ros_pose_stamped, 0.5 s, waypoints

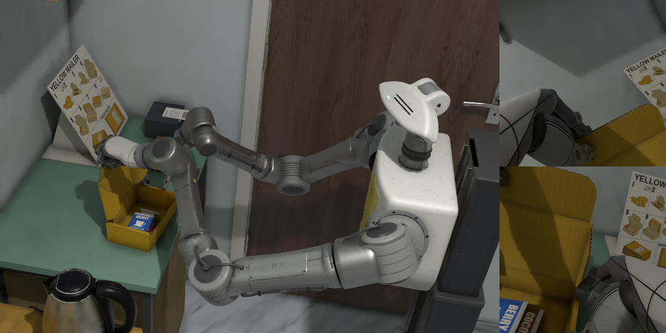R 716 -231 80, 5 34 -94, 95 -31 -6, 45, tips 14 20 134, 27 85 135, 7 78 135, -11 46 62. L 807 -99 223, 47 -27 -84, -86 10 -51, 0, tips 17 -42 133, 28 -56 136, 7 -55 135, -11 -45 62. Base. Camera 273 1370 1347, 9 -81 -58, -98 -16 8
right_pose: {position: {x: 0.7163, y: -0.2313, z: 0.0799}, orientation: {x: -0.799, y: -0.575, z: -0.121, w: 0.125}}
right_gripper: {position: 0.0448}
right_thumb: {thumb_x: 0.0136, thumb_y: 0.0204, thumb_z: 0.1338}
right_index: {index_x: 0.0268, index_y: 0.0851, index_z: 0.1351}
right_middle: {middle_x: 0.0071, middle_y: 0.0778, middle_z: 0.1346}
right_ring: {ring_x: -0.0108, ring_y: 0.0458, ring_z: 0.0619}
left_pose: {position: {x: 0.8072, y: -0.0992, z: 0.2226}, orientation: {x: -0.617, y: 0.735, z: -0.264, w: 0.098}}
left_gripper: {position: 0.0000}
left_thumb: {thumb_x: 0.0173, thumb_y: -0.0424, thumb_z: 0.1334}
left_index: {index_x: 0.0276, index_y: -0.0557, index_z: 0.1358}
left_middle: {middle_x: 0.0073, middle_y: -0.0549, middle_z: 0.1350}
left_ring: {ring_x: -0.0106, ring_y: -0.0447, ring_z: 0.0618}
base: {forward: 0.0000, left: 0.0000, turn_left: 0.000}

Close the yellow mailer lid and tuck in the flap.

right_pose: {position: {x: 0.7161, y: -0.2302, z: 0.0633}, orientation: {x: -0.798, y: -0.577, z: -0.114, w: 0.128}}
right_gripper: {position: 0.0298}
right_thumb: {thumb_x: 0.0136, thumb_y: 0.0263, thumb_z: 0.1337}
right_index: {index_x: 0.0258, index_y: 0.0798, index_z: 0.1350}
right_middle: {middle_x: 0.0070, middle_y: 0.0775, middle_z: 0.1346}
right_ring: {ring_x: -0.0108, ring_y: 0.0458, ring_z: 0.0633}
left_pose: {position: {x: 0.8079, y: -0.1006, z: 0.2039}, orientation: {x: -0.557, y: 0.697, z: -0.394, w: 0.220}}
left_thumb: {thumb_x: 0.0202, thumb_y: -0.0763, thumb_z: 0.1165}
left_index: {index_x: 0.0200, index_y: -0.0364, index_z: 0.1263}
left_middle: {middle_x: 0.0046, middle_y: -0.0377, middle_z: 0.1247}
left_ring: {ring_x: -0.0106, ring_y: -0.0455, ring_z: 0.0606}
